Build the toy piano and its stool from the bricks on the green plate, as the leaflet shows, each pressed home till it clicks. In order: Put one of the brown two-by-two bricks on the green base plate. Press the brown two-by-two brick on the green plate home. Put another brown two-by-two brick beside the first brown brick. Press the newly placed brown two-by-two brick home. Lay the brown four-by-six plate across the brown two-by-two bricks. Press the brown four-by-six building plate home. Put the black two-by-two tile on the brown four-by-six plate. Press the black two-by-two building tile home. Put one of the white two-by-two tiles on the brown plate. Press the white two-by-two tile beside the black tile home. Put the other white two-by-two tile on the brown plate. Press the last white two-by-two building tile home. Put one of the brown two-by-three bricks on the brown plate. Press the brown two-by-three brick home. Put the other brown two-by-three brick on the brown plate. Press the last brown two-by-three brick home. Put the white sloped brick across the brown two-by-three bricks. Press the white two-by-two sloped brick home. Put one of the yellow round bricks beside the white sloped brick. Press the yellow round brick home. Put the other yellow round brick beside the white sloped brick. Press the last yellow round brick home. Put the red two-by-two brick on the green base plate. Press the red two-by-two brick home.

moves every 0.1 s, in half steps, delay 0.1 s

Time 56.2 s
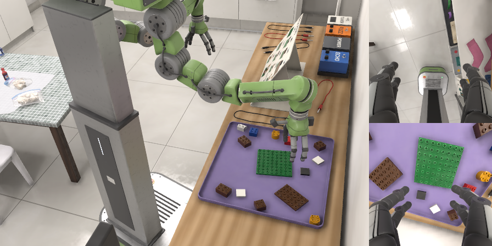C539 R577739502500600500497500600085t518449647i518550647m482550647r482450647e509689536 L497736691500600500580500440126t518574647i518426647m482426647r482574647e436689647

R519506516499490502500t500511494i500489494m500489494r500511494
R538514530499480506500t500511493i500489492m500489492r500511492
R557518541498472511500t500508492i500488487m500488487r500512487
R571524552496466514500t500507492i500488488m500488488r500512488
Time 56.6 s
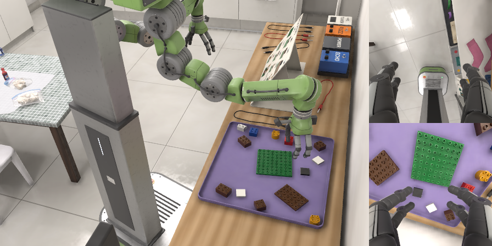C539 R581741506497600499489500599065t518459642i518541643m482541643r482459643e513688536 L497736691500600500580500440126t518574647i518426647m482426647r482574647e436689647

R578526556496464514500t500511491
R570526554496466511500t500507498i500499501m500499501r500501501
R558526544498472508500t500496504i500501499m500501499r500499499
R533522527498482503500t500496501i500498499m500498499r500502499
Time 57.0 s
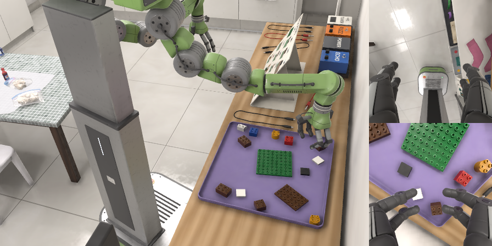C539 R597747517486599495464500593044t518470633i518530632m482530632r482470632e530680539 L497736691500600500580500440126t518574647i518426647m482426647r482574647e436689647

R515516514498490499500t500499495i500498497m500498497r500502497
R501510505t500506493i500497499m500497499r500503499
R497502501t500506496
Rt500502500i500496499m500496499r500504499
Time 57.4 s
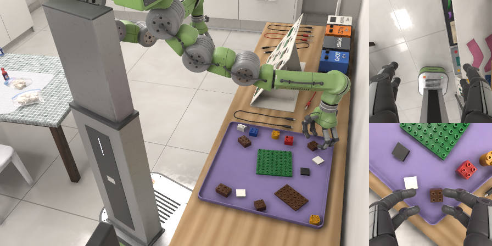C539 R602751521485599492456500590045t518468632i518529631m482529631r482471631e537677541 L497736691500600500580500440126t518574647i518426647m482426647r482574647e436689647

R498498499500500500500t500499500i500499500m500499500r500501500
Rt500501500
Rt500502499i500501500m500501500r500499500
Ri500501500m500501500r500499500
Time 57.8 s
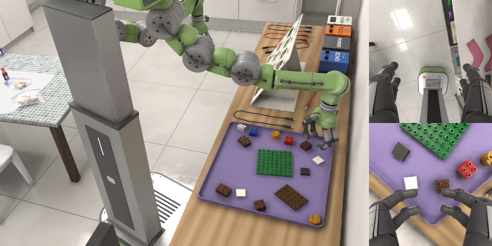C539 R602751521485599492456500590041t518470631i518527631m482527631r482473631e537677541 L497736691500600500580500440126t518574647i518426647m482426647r482574647e436689647

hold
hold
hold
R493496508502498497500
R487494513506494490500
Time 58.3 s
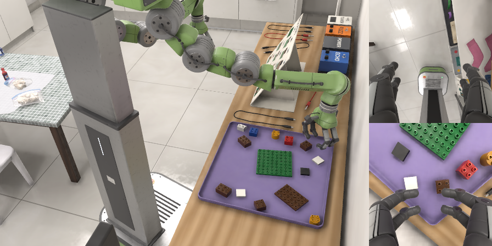C539 R602751521485599492456500590040t518472631i518528631m482528631r482472631e537677541 L497736691500600500580500440126t518574647i518426647m482426647r482574647e436689647

R480494525510488483500
R473494533512486479500
R477500526509490485500
R487508513505494491500
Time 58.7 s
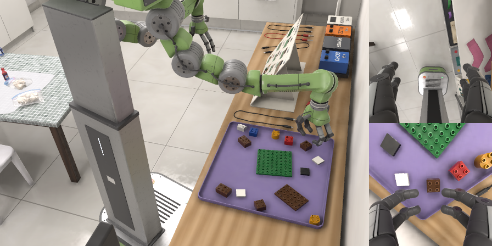C539 R599750527498600499449500586040t518472631i518528631m482528631r482472631e526686543 L497736691500600500580500440126t518574647i518426647m482426647r482574647e436689647

R498508503
hold
hold
hold
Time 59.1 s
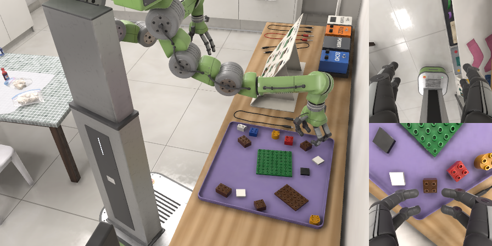C539 R599752528500600500447500585040t518472631i518528631m482528631r482472631e523688544 L497736691500600500580500440126t518574647i518426647m482426647r482574647e436689647

hold
hold
hold
R497508501
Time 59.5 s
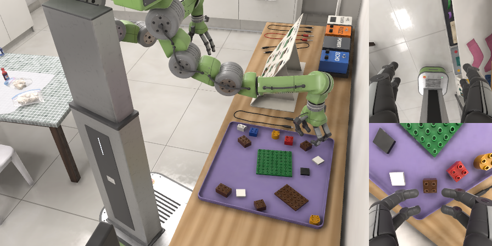C539 R598752528500600500447500585040t518472631i518528631m482528631r482472631e523688543 L497736691500600500580500440126t518574647i518426647m482426647r482574647e436689647

R497518501
R498526499
R498530499t500503500i500497500m500497500r500503500
R496528500t500509500i500492500m500492500r500508500
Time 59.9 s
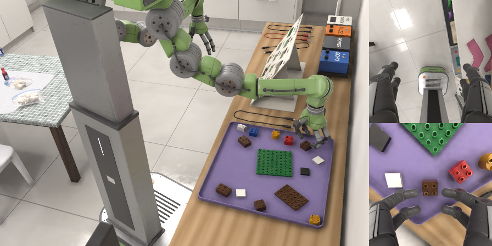C539 R599756528500600500447500585040t518472631i518528631m482528631r482472631e523689543 L497736691500600500580500440126t518574647i518426647m482426647r482574647e436689647

R496520500t500505500i500497500m500497500r500503500
R497510501t500502499i500496498m500496498r500504498
Rt500501498i500495497m500495497r500505497
hold
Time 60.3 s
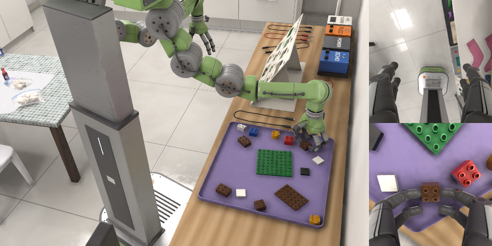C539 R598760528500600500447500585030t518477630i518523630m482522630r482478630e523690543 L497736691500600500580500440126t518574647i518426647m482426647r482574647e436689647

Rt500503499i500495499m500496499r500504499
Rt500504500m500497500r500503500
Rt500505499i500495499
Ri500494499m500497500r500503500
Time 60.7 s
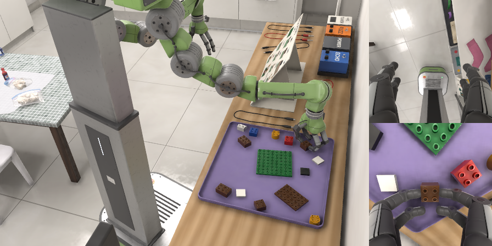C539 R598760528500600500447500585028t518478630i518522630m482517628r482483628e523690543 L497736691500600500580500440126t518574647i518426647m482426647r482574647e436689647

R497494498t500505499i500493499
R497486498500502500500i500493498
R489470496500506500500
R475458492500514500500
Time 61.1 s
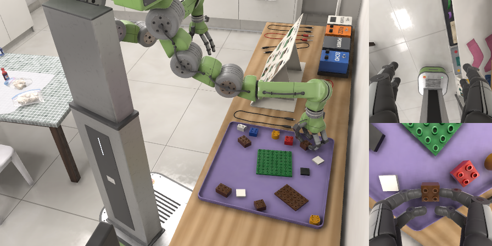C539 R598759528500600500448500586027t518479631i518522631m482515628r482485628e523690543 L497736691500600500580500440126t518574647i518426647m482426647r482574647e436689647

R442468479500532500500
R410482467500552500500
R392492458500564500500
R390498457502566501500
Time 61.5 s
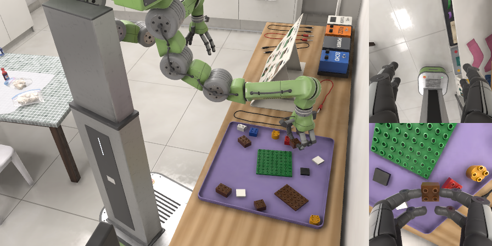C539 R584753522501600500475500597027t518479631i518522631m482515628r482485628e512694543 L497736691500600500580500440126t518574647i518426647m482426647r482574647e436689647

R403504463502558501500
R423508470501546503500
R447514480499532502500
R469516489499518502500
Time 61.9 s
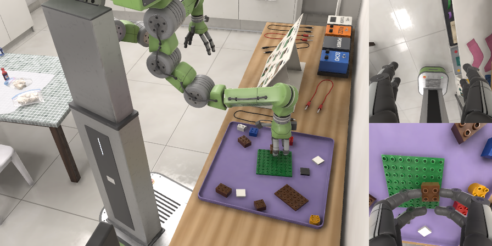C539 R566754515501600500514500599027t518479631i518522631m482515628r482485628e496700544 L497736691500600500580500440126t518574647i518426647m482426647r482574647e436689647

R484512495499508502500
hold
hold
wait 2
R497500501
